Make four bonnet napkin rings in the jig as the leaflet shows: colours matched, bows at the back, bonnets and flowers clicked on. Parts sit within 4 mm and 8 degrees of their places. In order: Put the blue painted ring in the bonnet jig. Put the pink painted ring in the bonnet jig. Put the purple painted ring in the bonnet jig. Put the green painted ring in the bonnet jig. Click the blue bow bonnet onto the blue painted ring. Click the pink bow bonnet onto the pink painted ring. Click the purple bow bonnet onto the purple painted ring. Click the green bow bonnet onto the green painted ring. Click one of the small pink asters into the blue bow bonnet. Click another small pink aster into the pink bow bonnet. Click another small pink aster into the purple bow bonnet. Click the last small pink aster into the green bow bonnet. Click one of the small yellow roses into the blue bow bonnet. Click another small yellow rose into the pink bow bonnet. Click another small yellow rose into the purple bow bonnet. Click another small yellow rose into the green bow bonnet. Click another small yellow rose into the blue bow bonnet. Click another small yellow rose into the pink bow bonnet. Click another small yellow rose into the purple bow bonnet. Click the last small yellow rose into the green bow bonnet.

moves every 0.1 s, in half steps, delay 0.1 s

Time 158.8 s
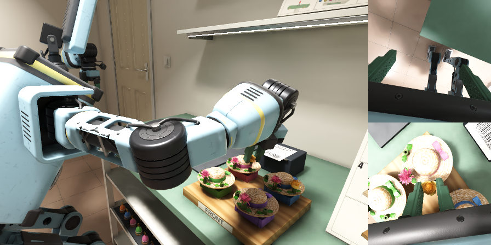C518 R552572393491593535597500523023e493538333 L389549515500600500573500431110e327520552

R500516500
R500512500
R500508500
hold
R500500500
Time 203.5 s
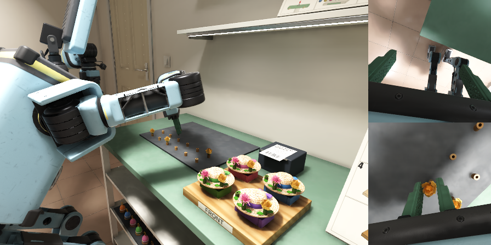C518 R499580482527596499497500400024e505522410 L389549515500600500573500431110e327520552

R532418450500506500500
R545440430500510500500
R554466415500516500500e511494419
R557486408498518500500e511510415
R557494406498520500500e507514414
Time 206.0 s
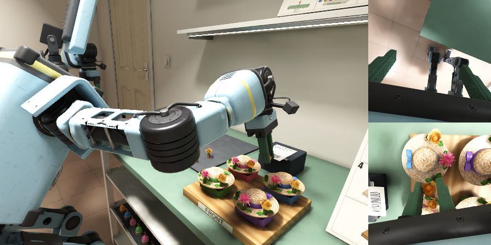C518 R561567382521596483439499421024e497533339 L389549515500600500573500431110e327520552

hold
R499512492500504498500
R498522486503506494500
R500526488
R499524496
R500524500
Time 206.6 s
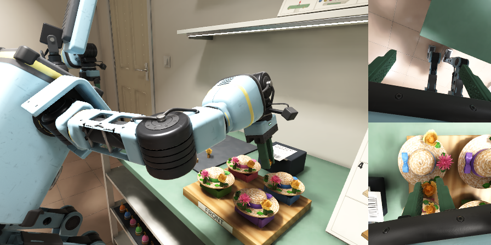C518 R561570380523596484437502423024e495535337 L389549515500600500573500431110e327520552

R500520500
R500516500
R500514500
hold
hold
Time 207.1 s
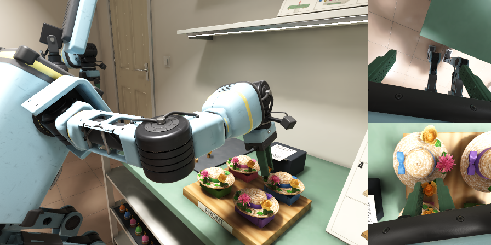C518 R561576380523596484437502423024e495536336 L389549515500600500573500431110e327520552

hold
R500508500
R502516498
R503520496
R505524495
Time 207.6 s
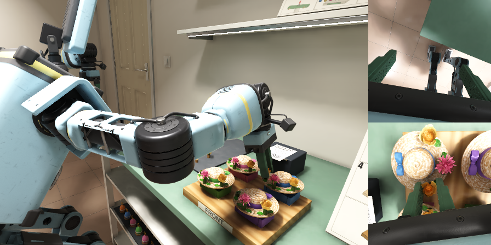C518 R561577381523596484437502423024e495537336 L389549515500600500573500431110e327520552

R505524495
hold
R505512495
R503502496
R503494496
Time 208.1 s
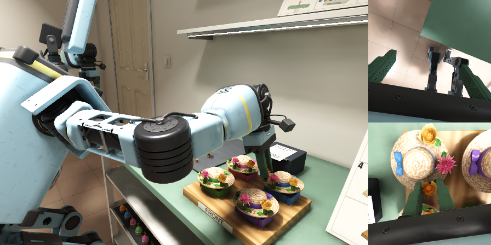C518 R561577381523596484437502423024e495537336 L389549515500600500573500431110e327520552

R500488498
R500488500
R498494500
hold
hold
R498502500
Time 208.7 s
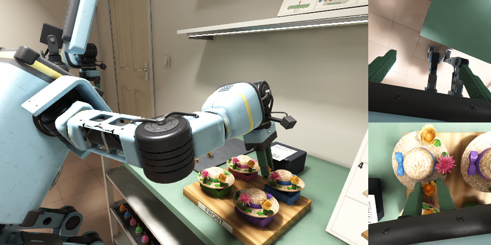C518 R561575381523596484437503423024e495536336 L389549515500600500573500431110e327520552

R498506500
hold
R500504498500500502514
hold
R500500500
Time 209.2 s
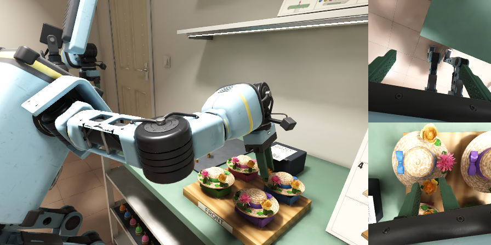C518 R561576380523596484437502423037e495537336 L389549515500600500573500431110e327520552

hold
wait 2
R495478505
R488456514
R467454542
R445464566498498500504
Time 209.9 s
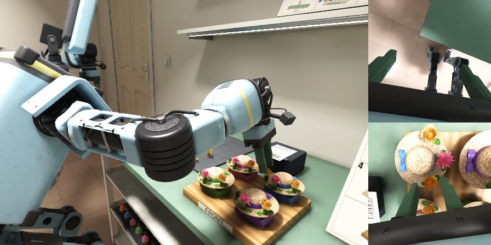C518 R560571382523596484437502423038e495535336 L389549515500600500573500431110e327520552

R433478579e515488521
R428492584498496498500e518490527
R428500584498496500500e519488531
R426500586498496500500
R426502586
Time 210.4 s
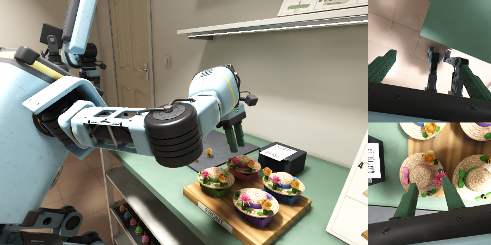C518 R542566402525595483439502421042e499532343 L389549515500600500573500431110e327520552

R428502586500496500500
R428502586498496500500
R426502586498496500500
R426500586500496500500e516458577
R428500584500496500500e510448582
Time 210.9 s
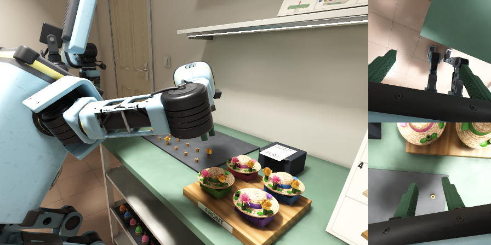C518 R522566425527595482442501419042e505524359 L389549515500600500573500431110e327520552

R428500584498496500500e505446588
R428500584498496500500e502458595
R431500582e499474599
R436502577500496500500
R448502561500496500500
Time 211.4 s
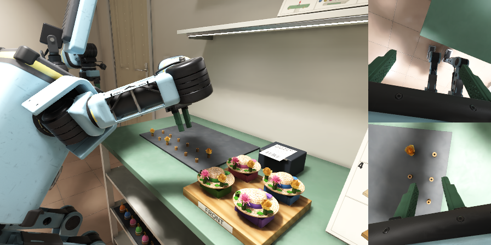C518 R503566447529594481444500417042e506512383 L389549515500600500573500431110e327520552

R463502543
R481500521
hold
hold
hold
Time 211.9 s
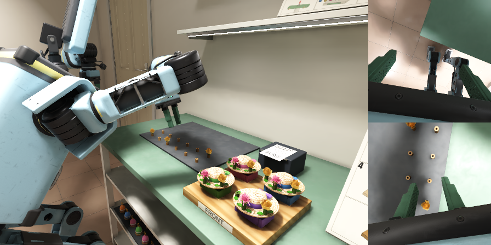C518 R494566457529594481446500416042e504509395 L389549515500600500573500431110e327520552

B500500501
B500504511
B500509526
B500513536
B500513534
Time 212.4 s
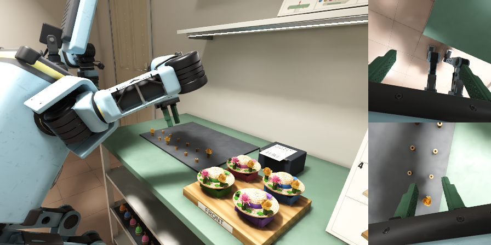C518 R492566462529594483449500414042e504509401 L385549517500600500575501434110e321520551

B500507519
hold
R505502497500500500500
hold
hold
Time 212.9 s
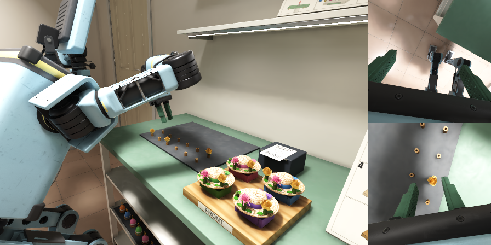C518 R486566473531594485454500411042e501509412 L375549520500600500579500439110e309520551

hold
hold
R500516500
R500534500
R500550500498500500500
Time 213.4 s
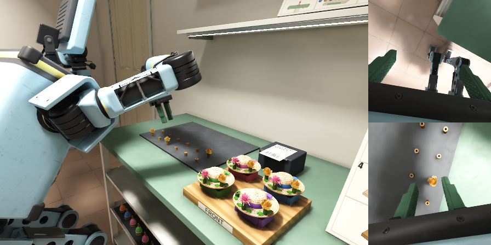C518 R486567473531594484454500411042e502509413 L375549520500600500579500439110e309520551

R500556500
R500550500
R500534500e505520505
R500518500
hold
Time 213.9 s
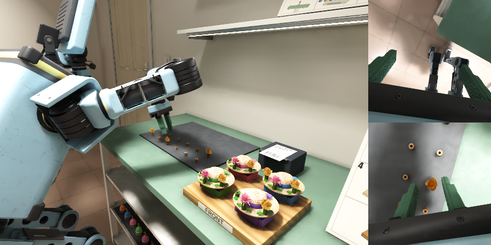C518 R486580473531594483454500411042e503514415 L375549520500600500579500439110e309520551

hold
hold
R500514500
R500526500498498498500
R498532498
R498528500
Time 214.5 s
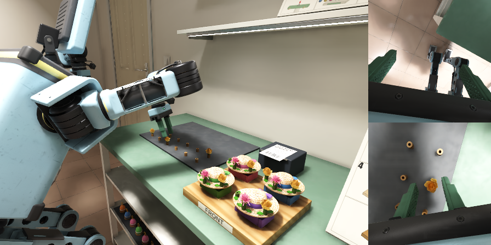C518 R486583473532593483455499411042e503516416 L375549520500600500579500439110e309520551

R500524500
R500520500
R500512500
hold
hold
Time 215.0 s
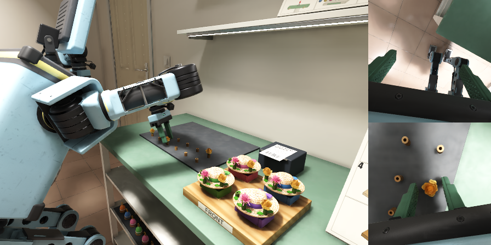C518 R486589473532593483455499411042e503518417 L375549520500600500579500439110e309520551

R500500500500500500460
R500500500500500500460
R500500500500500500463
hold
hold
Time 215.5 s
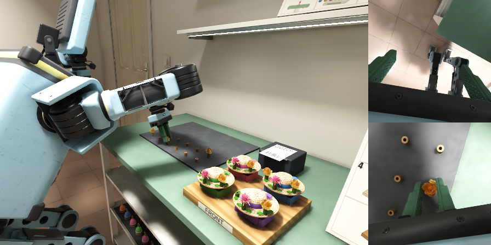C518 R486589473532593483455500411023e503518417 L375549520500600500579500439110e309520551

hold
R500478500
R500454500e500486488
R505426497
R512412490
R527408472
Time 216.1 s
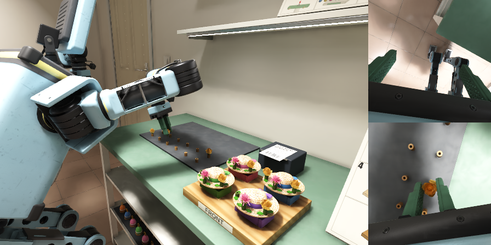C518 R487578472532593484455500411023e503515415 L375549520500600500579500439110e309520551

R542420450500500500500e505478426
R557444430e508492408
R567468419e500486397
R572486414498498498500e496496394
R572494414
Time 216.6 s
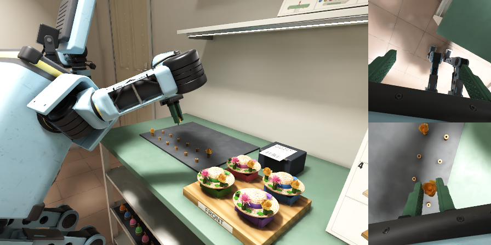C518 R500562456532593484455500411023e503509394 L375549520500600500579500439110e309520551

R572498412498498500500
R572500412
R572500414
R572498414498498498500
R574498412
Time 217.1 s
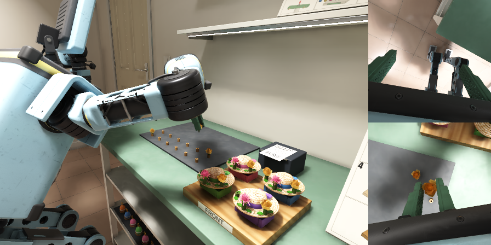C518 R520562432532593484457499410023e502519367 L375549520500600500579500439110e309520551

R574502412498498498500
R572510416
R564516423
R547524443
R530528466
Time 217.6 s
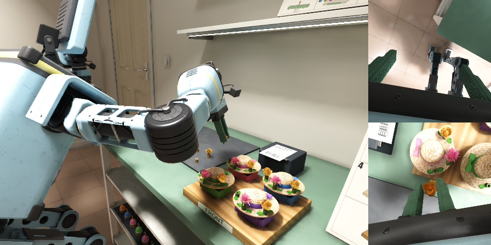C518 R538565411532593484458499409023e497535351 L375549520500600500579500439110e309520551

R514518486
hold
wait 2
R500500500
R503506496
R505518493502504500500
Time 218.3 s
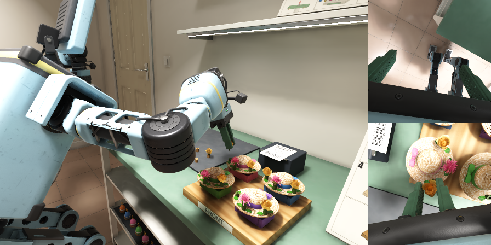C518 R541568408533593484458499409023e496539348 L375549520500600500579500439110e309520551

R505524491
R503524494
R500520500
R500518500
R500516500
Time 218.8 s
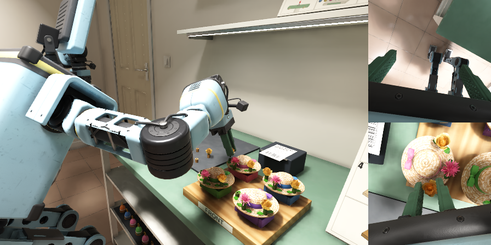C518 R541573407533593484457500410023e495541347 L375549520500600500579500439110e309520551

R500514500
R500510500
hold
hold
hold
R500508500
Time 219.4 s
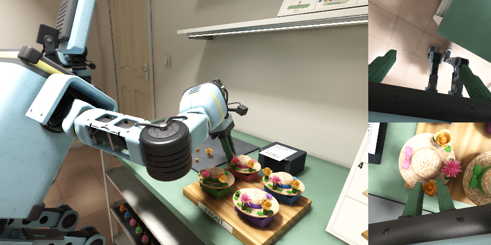C518 R541576407533593484456500410023e494542346 L375549520500600500579500439110e309520551

R502516498
R503520496
R505526495
R505526495
hold
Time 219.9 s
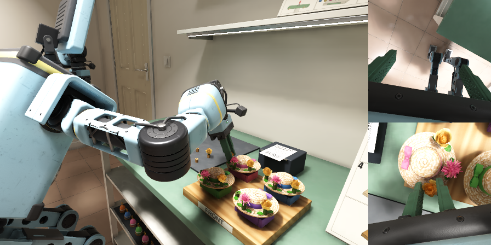C518 R541577407534593484457501410023e494543346 L374549520500600500579500439110e309520551

R505516497
R503506496
R503496496
R500490498
R500490500
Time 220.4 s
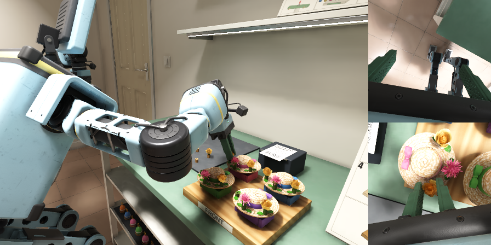C518 R542576406533593484457500410023e494542346 L375549520500600500579500439110e309520551

hold
R500498500
hold
R500500500
R500506500
R500510500
hold
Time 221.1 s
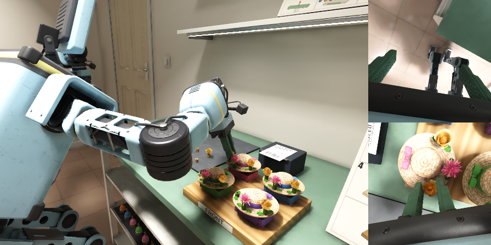C518 R541576407533593484456500410023e494542346 L375549520500600500579500439110e309520551

R500502500500500500515
hold
hold
hold
hold
